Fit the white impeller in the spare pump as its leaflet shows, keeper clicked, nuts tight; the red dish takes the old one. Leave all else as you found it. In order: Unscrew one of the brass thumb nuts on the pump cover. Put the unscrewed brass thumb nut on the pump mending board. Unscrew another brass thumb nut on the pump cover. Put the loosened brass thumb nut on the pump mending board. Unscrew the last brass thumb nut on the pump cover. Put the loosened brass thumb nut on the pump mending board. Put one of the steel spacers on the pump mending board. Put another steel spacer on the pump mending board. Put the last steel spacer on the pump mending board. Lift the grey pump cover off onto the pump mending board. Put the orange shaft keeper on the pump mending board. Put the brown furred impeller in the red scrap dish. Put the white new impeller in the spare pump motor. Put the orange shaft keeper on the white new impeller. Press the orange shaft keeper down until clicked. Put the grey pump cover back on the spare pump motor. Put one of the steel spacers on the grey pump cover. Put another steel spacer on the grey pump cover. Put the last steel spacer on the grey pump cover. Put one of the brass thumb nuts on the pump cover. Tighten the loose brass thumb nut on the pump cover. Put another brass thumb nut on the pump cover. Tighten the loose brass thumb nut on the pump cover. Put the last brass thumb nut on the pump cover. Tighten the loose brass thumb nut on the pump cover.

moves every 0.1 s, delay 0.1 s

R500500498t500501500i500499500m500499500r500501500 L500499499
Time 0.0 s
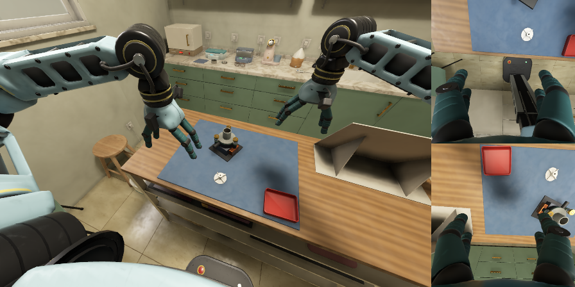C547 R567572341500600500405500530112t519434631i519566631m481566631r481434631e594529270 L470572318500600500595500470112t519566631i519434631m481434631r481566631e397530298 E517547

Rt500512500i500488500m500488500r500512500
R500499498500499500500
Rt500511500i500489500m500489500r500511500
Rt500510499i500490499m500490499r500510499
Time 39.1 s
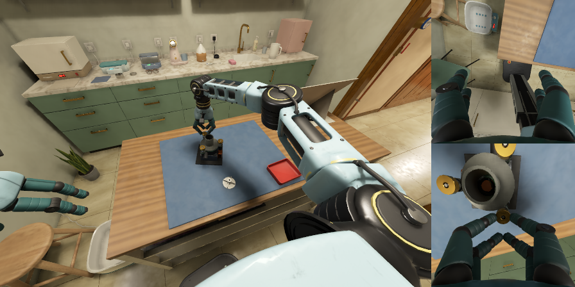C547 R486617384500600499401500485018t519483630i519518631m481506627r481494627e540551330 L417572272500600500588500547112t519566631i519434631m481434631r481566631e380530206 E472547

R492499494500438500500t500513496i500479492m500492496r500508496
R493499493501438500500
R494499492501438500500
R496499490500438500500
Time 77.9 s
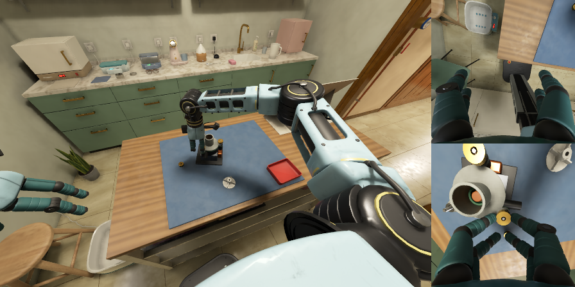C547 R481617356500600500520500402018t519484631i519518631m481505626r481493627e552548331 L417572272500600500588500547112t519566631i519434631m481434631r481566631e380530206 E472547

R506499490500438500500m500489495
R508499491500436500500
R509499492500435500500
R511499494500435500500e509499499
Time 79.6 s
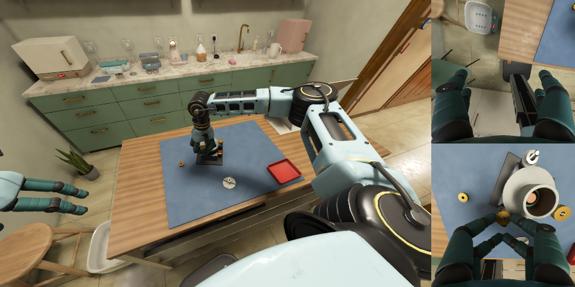C547 R487617352499600499594501534020t519482631i519519631m481505627r481492627e559549330 L417572272500600500588500547112t519566631i519434631m481434631r481566631e380530206 E472547

R492499499500558500500t500495499i500505500m500510501r500492501
R490500501500564500500t500496500i500505500m500512503r500490503e488496501
R490500502500565500500t500498500i500501500m500512503r500490503e487495501
R491499504500566500500m500509503r500493503e487497501
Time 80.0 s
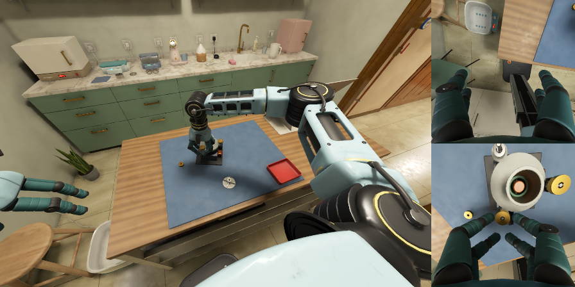C547 R484617352500600500596500472030t519477631i519524631m481515629r481484629e556548331 L417572272500600500588500547112t519566631i519434631m481434631r481566631e379530206 E472547

R493499505500566500500r500495501
R494499507500566500500r500497501
R496499508500566500500
R497499508500562500500m500501500
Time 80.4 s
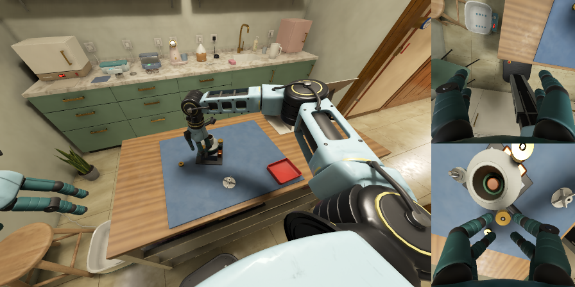C547 R481617354500600500550500413030t519477631i519523631m481521631r481479631e553548331 L417572272500600500588500547112t519566631i519434631m481434631r481566631e380530206 E472547

R499499506500545500500m500501500r500499500
hold
hold
hold
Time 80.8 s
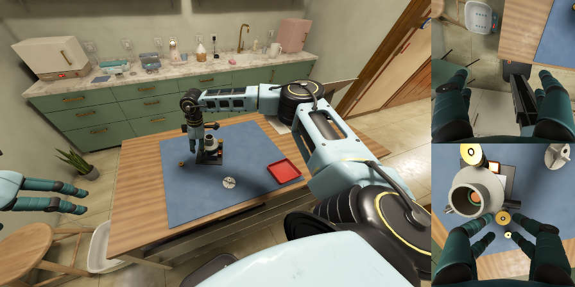C547 R480617356500600500504500400029t519477631i519523631m481522631r481478631e552548331 L417572272500600500588500547112t519566631i519434631m481434631r481566631e380530206 E472547

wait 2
Rt500505500i500496500m500496500r500505500
R501500499500499500500
R501500499500498500500t500505500i500496500m500496500
Ri500496500m500496500r500505500
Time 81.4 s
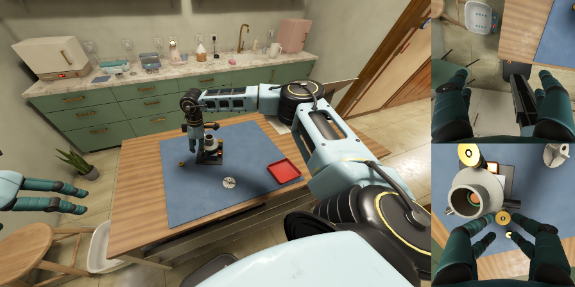C547 R480617356500600500504500400023t519481631i519520631m481519631r481481631e552548331 L417572272500600500588500547112t519566631i519434631m481434631r481566631e380530206 E472547

R501500499500498500500t499500500i500501500m500496500
R501500498501495500500t500506498i500492498m500493498r500507498
R501500495501477500500t500512496i500483494m500485494r500515494
R502499492500458500500t500517493i500475489m500479490r500521489
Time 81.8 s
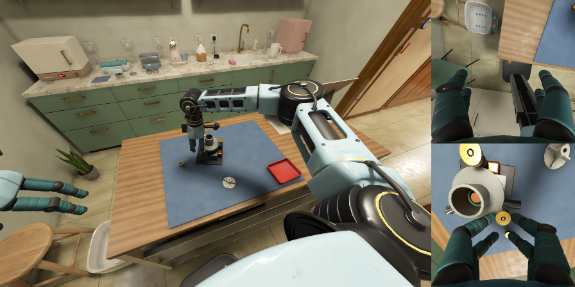C547 R481617356500600500508500400021t519482631i519519631m481514630r481486630e552548331 L417572272500600500588500547112t519566631i519434631m481434631r481566631e380530206 E472547

R504499491500443500500m500483491r500517491e504500500
R506499490500437500500t500517493i500475489m500488494r500513494e506500500
R508499491500436500500r500512494e509498499
R509499492500435500500
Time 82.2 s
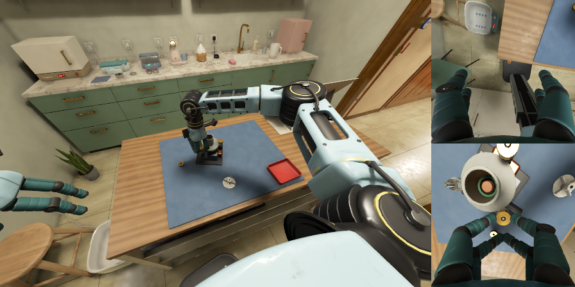C547 R482617353500600500565500424018t519483630i519518631m481506627r481495627e554549331 L417572272500600500588500547112t519566631i519434631m481434631r481566631e380530206 E472547

R510499494500435500500m500488494
R511499496500435500500
R511499498500435500500
R511499500500439500500
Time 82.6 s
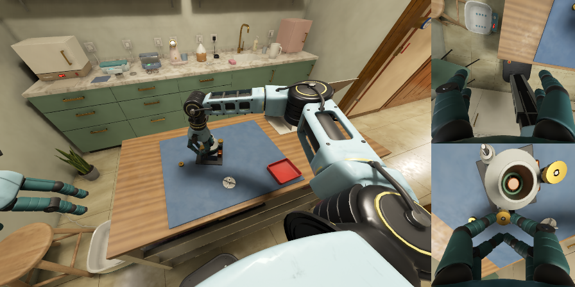C547 R485617352500600500599500489018t519483630i519517631m481506627r481495627e558549330 L417572272500600500588500547112t519566631i519434631m481434631r481566631e380530206 E472547

R508499500500456500500
R505499500500476500500
hold
hold
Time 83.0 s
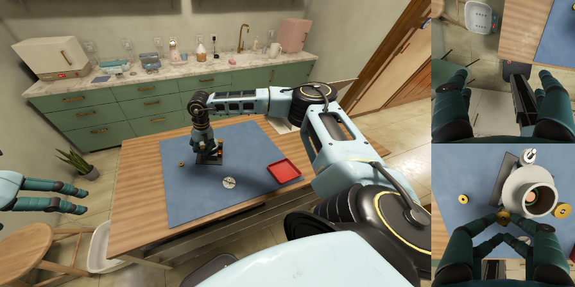C547 R487617352500600500593500536018t519483630i519517631m481506627r481495627e559549330 L417572272500600500588500547112t519566631i519434631m481434631r481566631e380530206 E472547

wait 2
Rt500508497i500487495m500494497r500506497
R500499499500505500500t500501500i500501500m500499500r500499500
R497499498500522500500t500498500i500502500m500502500r500498500
R494499498500542500500t500496500i500504500m500504500r500496500e491496501
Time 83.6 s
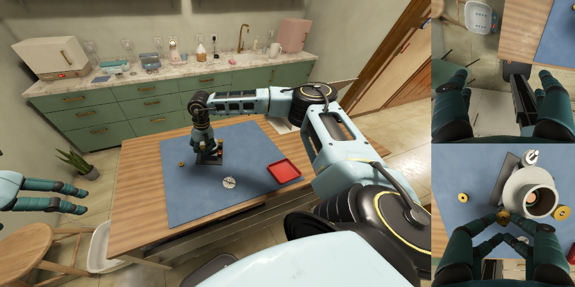C547 R487617352500600499594500534020t519482631i519519631m481507627r481493627e559549330 L417572272500600500588500547112t519566631i519434631m481434631r481566631e380530206 E472547

R492499499500558500500t500496500i500504500m500505500r500496500
R490499500500564500500i500503500r500497500
R490499502501566500500t500499500i500501500m500508502r500492502
R491500504501566500500t500499500m500509503r500490503
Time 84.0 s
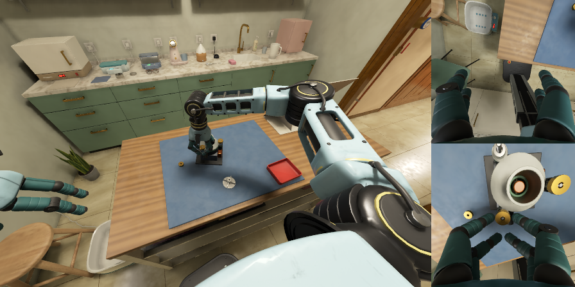C547 R484617352500600499596500472028t519478631i519522631m481511627r481490627e556548331 L417572272500600500588500547112t519566631i519434631m481434631r481566631e380530206 E472547

R493500506501566500500m500509503r500490503
R494500507500566501500m500507502r500493502
R495499508500566501500r500496501e492497500
R497499508500562501500r500497501
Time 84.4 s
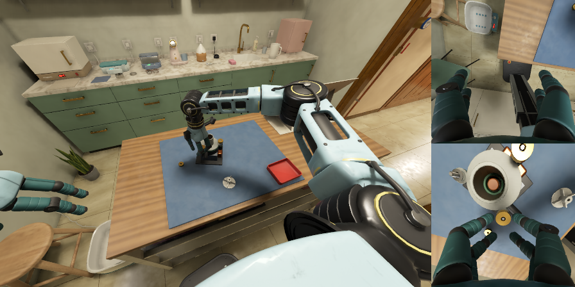C547 R481617354500600500549500413029t519478631i519522631m481520630r481480630e553548331 L417572272500600500588500547112t519566631i519434631m481434631r481566631e380530206 E472547

R499499506500544500500
R500499503500524500500
hold
R501499499
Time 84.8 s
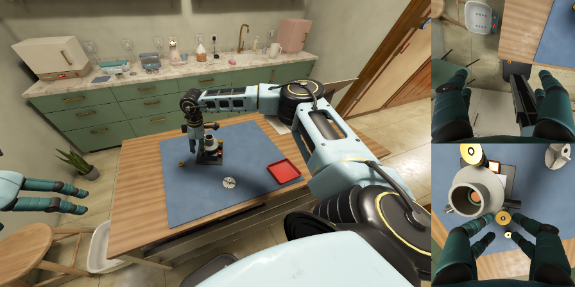C547 R480617356500600500503500400029t519478631i519522631m481522631r481478631e552548331 L417572272500600500588500547112t519566631i519434631m481434631r481566631e380530206 E472547

hold
hold
R501500499500499500500t500504500i500495500m500496500r500505500
hold
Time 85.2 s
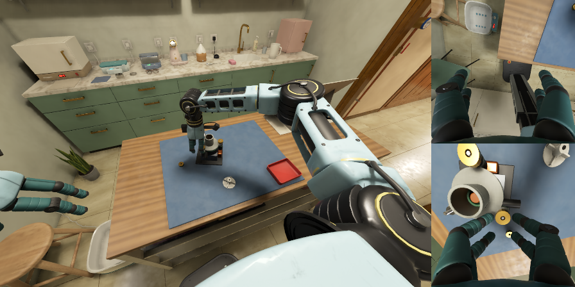C547 R480617356500600500503500400029t519478631i519522631m481522631r481478631e552548331 L417572272500600500588500547112t519566631i519434631m481434631r481566631e380530206 E472547

R501500499500498500500t500504500r500505500
R501499499500498500500t500504500i500495500m500496500r500505500
R501499499500497500500t500499500i500501500m500496500
R501499498500494500500t500502500i500496499m500498500r500503499
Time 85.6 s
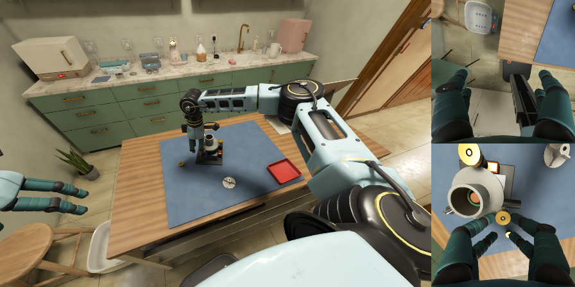C547 R480617356500600500505500400021t519482631i519518631m481517631r481484631e552548331 L417572272500600500588500547112t519566631i519434631m481434631r481566631e380530206 E472547

R501500496500478500500t500507498i500489496m500492497r500509496
R503500493500458500500t500512496i500481493m500486494r500516493
R504499491500444500500t500512495i500480492m500484493r500516493
R506499490501437500500t500513495i500479491r500513494
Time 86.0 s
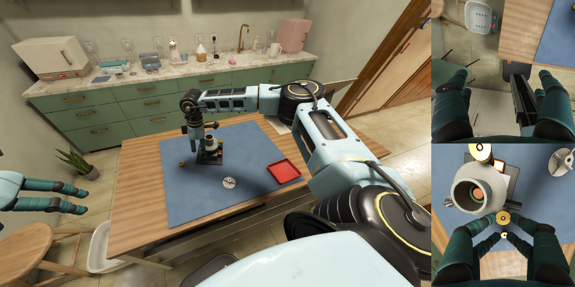C547 R481617355500600500534500406018t519483631i519517631m481508628r481494627e553548331 L417572272500600500588500547112t519566631i519434631m481434631r481566631e380530206 E472547

R508499491500436500500m500491496r500509496
R509499493500435500500
R510499495500435500500e509499499
R511499496500435500500e509499499
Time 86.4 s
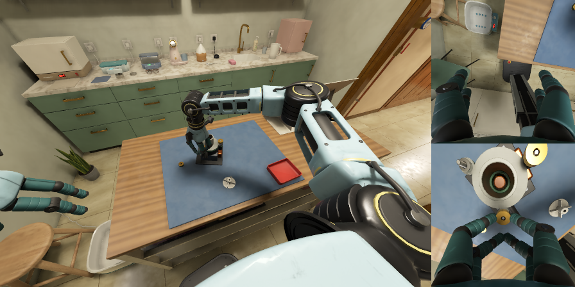C547 R483617352500600500588500453018t519484630i519517631m481507627r481495627e556549331 L417572272500600500588500547112t519566631i519434631m481434631r481566631e380530206 E472547

R511499498500435500500e508499499
R511499500500438500500e508501499
R508499501500456500500
R505499500500476500500
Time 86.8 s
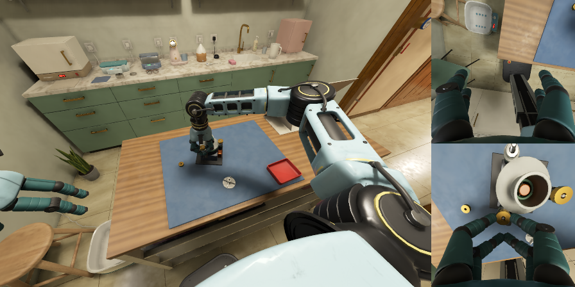C547 R486617352500600500597500524018t519484630i519517631m481507627r481495627e559549330 L417572272500600500588500547112t519566631i519434631m481434631r481566631e380530206 E472547

R502499500
hold
hold
hold
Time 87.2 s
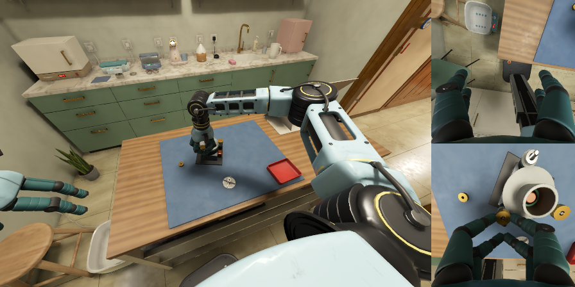C547 R487617352500600499593500537018t519483630i519517631m481507627r481495627e559549330 L417572272500600500588500547112t519566631i519434631m481434631r481566631e379530206 E472547

Rt500506498i500489496m500496498r500504498
R500499499500505501500t500501500i500501500m500499500r500499500
R497499499500522501500t500498500i500502500m500502500r500498500
R494499498500542500500t500496500i500504500m500504500r500496500
R491500499500557500500t500496500i500504500m500505500r500496500
R490500500500564500500t500497500
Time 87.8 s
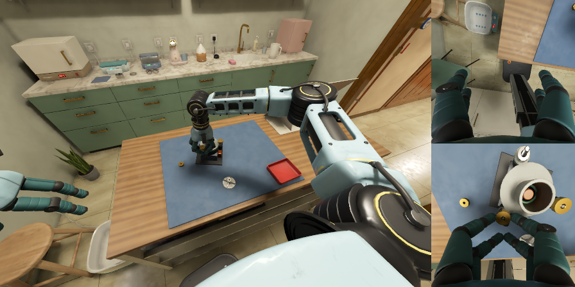C547 R485617352500600499600500509024t519480631i519520631m481509628r481492627e558549330 L417572272500600500588500547112t519566631i519434631m481434631r481566631e379530206 E472547

R490500502500566500500t500499500i500501500m500506501r500492501e488497501
R492499503500566500500m500507502r500491502
R493499505500566500500m500508503r500490503
R494499507500566500500t500499500m500507502r500492502
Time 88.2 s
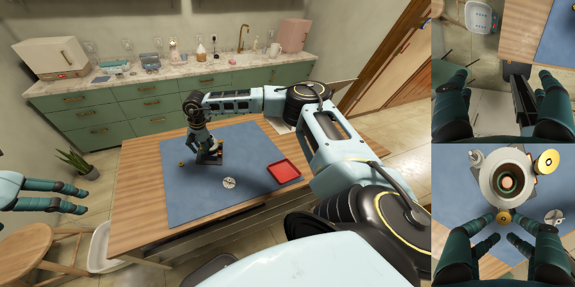C547 R482617353500600500578500438028t519478631i519522631m481516629r481485629e554548331 L417572272500600500588500547112t519566631i519434631m481434631r481566631e380530206 E472547

R495500508500566500500m500505502r500495502
R497500508500562500500r500497501
R499499506500544500500r500498501
R500499503500524500500
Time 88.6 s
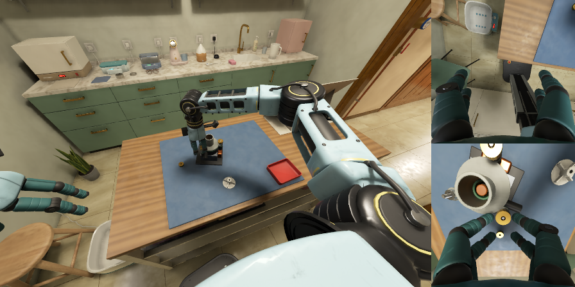C547 R480617356500600500516500401029t519477631i519522631m481522631r481479631e552549331 L417572272500600500588500547112t519566631i519434631m481434631r481566631e380530206 E472547

Rm500501500
hold
hold
hold
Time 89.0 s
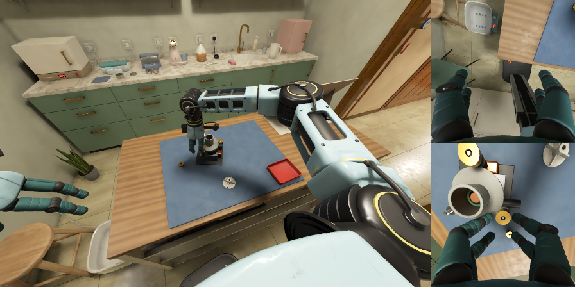C547 R480617356500600500503500400029t519477631i519522631m481523631r481478631e552549331 L417572272500600500588500547112t519566631i519434631m481434631r481566631e380530206 E472547

hold
Rt500504500i500495500m500495500r500505500
R501499499501499500500
R501499499501498500500t500504500i500495500m500495500r500505500
R501499499500497500500t500504500i500499500m500495500r500505500
R501500499t500502500i500495499m500496499r500504499
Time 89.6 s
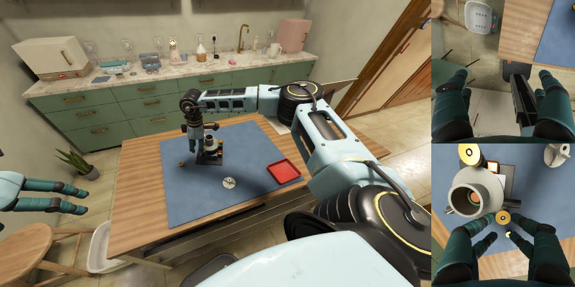C547 R480617356500600501505501400023t519481631i519519632m481517631r481483631e552549331 L417572272500600500588500547112t519566631i519434631m481434631r481566631e380530206 E472547

R501500498500495500500t500507497i500487495m500490496r500510496
R502500495500478500500t500511496i500480492m500484493r500516493
R503499492500458500500t500512495i500479491m500485493r500515493
R505499491500443500500t499513496i500479492m500488495r500512495e504499500
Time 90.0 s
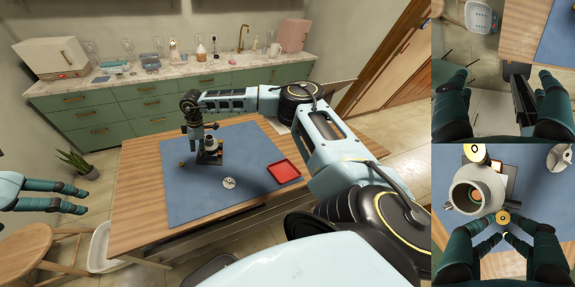C547 R481617355500600500525500403019t519482630i519517631m481506627r481494627e552549331 L417572272500600500588500547112t519566631i519434631m481434631r481566631e380530206 E472547

R506499491500437500500e507497499
R508499492501436500500m500492497
R509499493500435500500
R510499495500435500500
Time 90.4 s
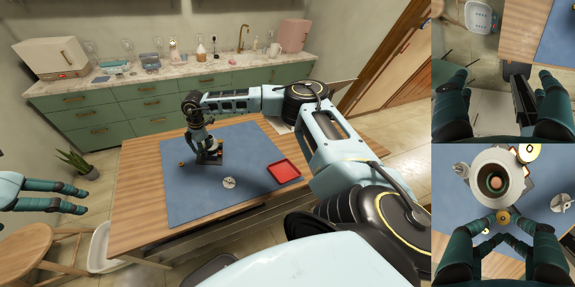C547 R482617353500600500584500445018t518483631i519517631m481506627r481494627e555548331 L417572272500600500588500547112t519566631i519434631m481434631r481566631e380530206 E472547

R511499497500435500500
R511499498500435500500
R511499500500438500500
R508499500500456500500
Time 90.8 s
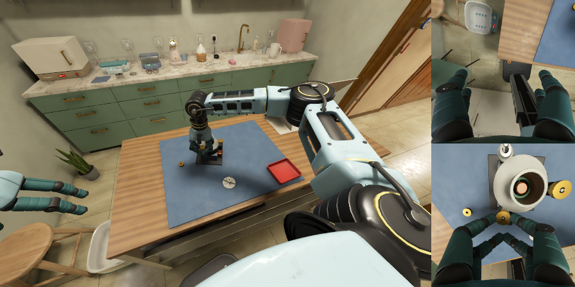C547 R486617352500600500599500516018t518483631i519517631m481506627r481494627e559549330 L417572272500600500588500547112t519566631i519434631m481434631r481566631e379530206 E472547

R504499500500476500500
hold
Rt500508497i499485494m500497499r500503499
Rt501505499i499490497m500502501r500498501
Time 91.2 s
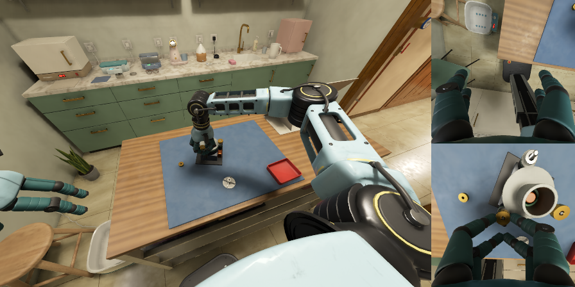C547 R487617352500600499593500537019t519482631i519518631m481507628r481493628e559549330 L417572272500600500588500547112t519566631i519434631m481434631r481566631e379530206 E472547

Rt501506498i499488496m500500499r500500499
Rt500508497i499486495m500497499r500503499
Rt500505498i499491497m500499500r500501500
Rt500502499i500497499m500500501
R500500499500504500500t500499500i500501500m500501500r500499500
R497500498500522500500t500497500i500503500m500503500r500497500
R494500498500542500500t500495500i500505500m500505500r500494500e492498501
R491499499500558500500t500494500i500505500m500511502r500489502e490497501
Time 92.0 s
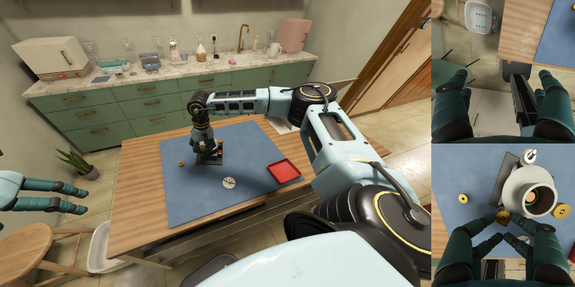C547 R486617352500600499597500525024t519480631i519520632m481509628r481492628e558549330 L417572272500600500588500547112t519566631i519434631m481434631r481566631e379530206 E472547

R490499500500564500500t500497500i500503499m500511502r500489502e489497501
R490499502500565500500t499500500i500500499m500509502r500491502e488498501
R491500504500566500500t500501500m500506501r500494501e488499501
R493500505501566500500t500501500i500499500r500496501e488499501
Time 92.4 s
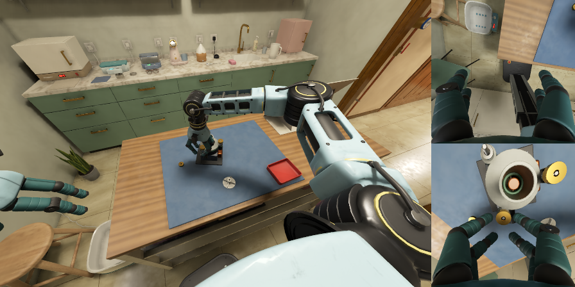C547 R483617352500600500589500454031t518477631i519523631m481520630r481481630e555548331 L417572272500600500588500547112t519566631i519434631m481434631r481566631e380530206 E472547

R494500507501566500500e491499500
R496499508500566500500e492499500
R497499508500562500500e492498500
R499499506500545500500
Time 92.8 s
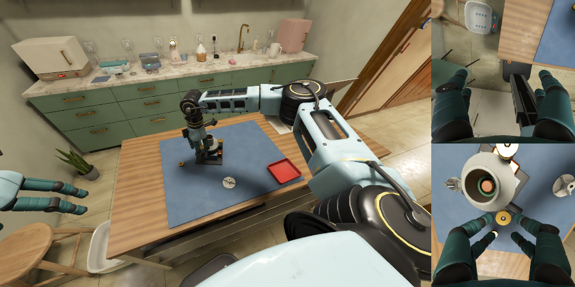C547 R481617355500600500532500405030t519477631i519523631m481522630r481478631e552548331 L417572272500600500588500547112t519566631i519434631m481434631r481566631e380530206 E472547

hold
hold
hold
hold
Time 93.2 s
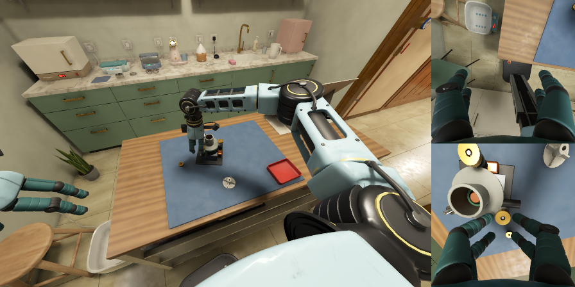C547 R480617356500600500503500400030t519477631i519523631m481522630r481478631e551548331 L417572272500600500588500547112t519566631i519434631m481434631r481566631e380530206 E472547

hold
Rt500504500i500495500m500496500r500504500
R501499499500499500500
R501499499500498500500t500505500r500504500
Rt500505500i500495500m500496500r500504500
R501499499500498500500t500499500i500500501r500504500
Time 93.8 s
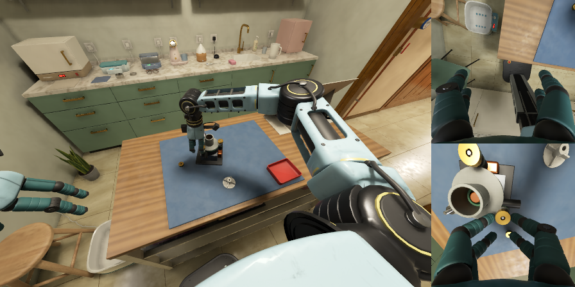C547 R480617356500600500504500400022t519481631i519519631m481518630r481482631e551548331 L417572272500600500588500547112t519566631i519434631m481434631r481566631e380530206 E472547

R501499498500494500500t500499500i500501500m500497501
R502500495500477501500t500505498i500492497m500495498r500506498
R503500492500458501500t500511496i500484494m500489495r500512495
R504500491500444500500t500515494i500479491m500483492r500517492
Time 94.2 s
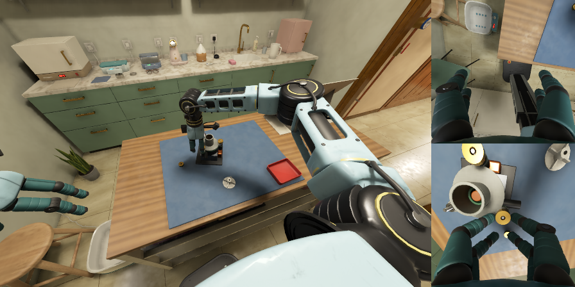C547 R480617356500600500519500402021t519481631i519519631m481514630r481486630e552548331 L417572272500600500588500547112t519566631i519434631m481434631r481566631e380530206 E472547

R506499491501437500500t500514495m500487494
R508499492501436500500r500508497
R509499493500435500500i500480492m500493497r500507497
R510499495500435500500
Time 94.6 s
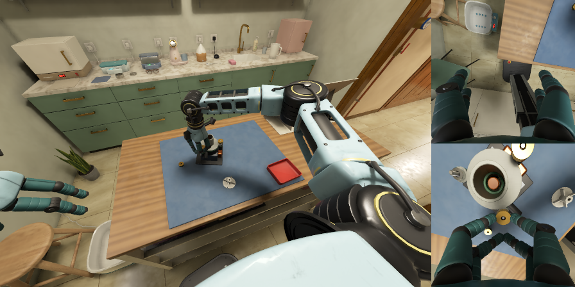C547 R482617353500600500578501438019t519483630i519518631m481506627r481494627e555549331 L417572272500600500588500547112t519566631i519434631m481434631r481566631e380530206 E472547

R511499496500435500500e509500499
R511499498500435500500e508499499
R511499500500438500500e508500499
R508499501500456500500e506499499
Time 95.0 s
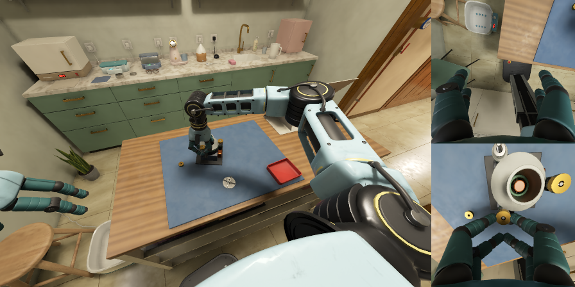C547 R485617352500600500600500508019t519483630i519518631m481506627r481494627e558549330 L417572272500600500588500547112t519566631i519434631m481434631r481566631e380530206 E472547

R504499500500476500500
R502499500
hold
hold
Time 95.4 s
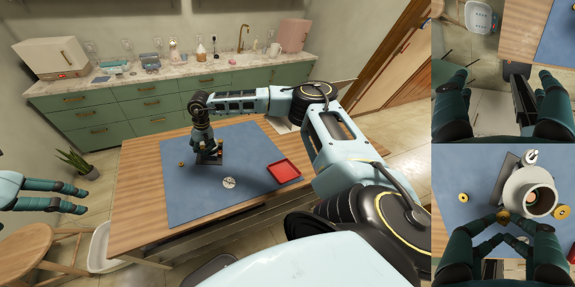C547 R487617352500600499593500537019t519483630i519518631m481506627r481494627e559549330 L417572272500600500588500547112t519566631i519434631m481434631r481566631e379530206 E472547

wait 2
Rt500509497i500484494m500495498r500505498
R500499499500505500500t500503499i500495498m500498499r500502499
R497499499500522500500t500499500i500501500m500501500r500499500
R494499498500542500500t500497500i500503500m500503500r500497500
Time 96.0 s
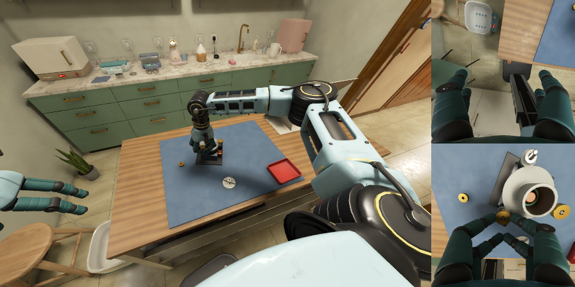C547 R486617352500600499595500530021t519482630i519519631m481507627r481494627e559549330 L417572272500600500588500547112t519566631i519434631m481434631r481566631e379530206 E472547

R491500499500557500500t500496500i500504500m500504500r500496500
R490500500500564500500
R490500502500566500500t500499500i500502500m500507502r500492502
R491499503501566500500t500499500m500509503r500490503
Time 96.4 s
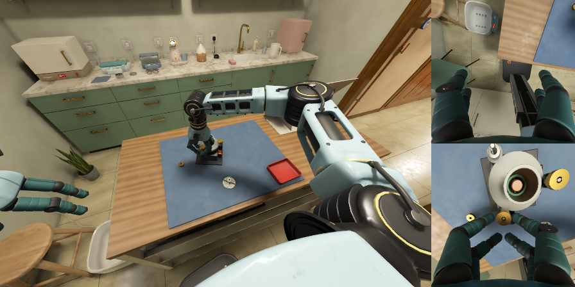C547 R483617352500600499593500463028t519478631i519522631m481511627r481489628e556549331 L417572272500600500588500547112t519566631i519434631m481434631r481566631e380530206 E472547

R493499505501566500500m500509503r500490503e488498501
R494499506500566500500m500508502r500492502e491496500
R496500508500566501500
R497500508500562500500m500503501r500497501
